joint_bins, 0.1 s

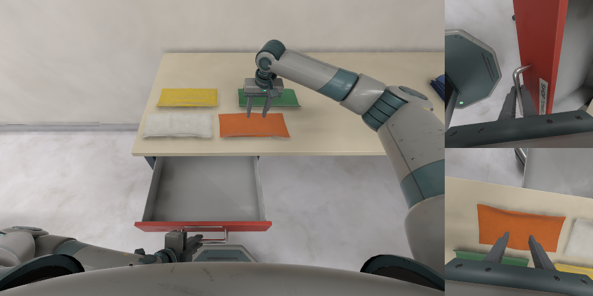R joints 72 28 -76 89 69 -92 58, 681 -141 883, 10 0 -99, 0 100 0, 54. L joints 20 43 -102 142 -16 -80 7, 231 85 701, 40 -35 -85, 90 1 43, 14. Torso joints 716. Base. Head 0 55. Camera 127 0 1430, 57 0 -82, 0 -100 0

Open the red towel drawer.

128 128 128 128 128 128 128 108 127 128 127 128 126 127 128 14 128 128 128 128 128 128
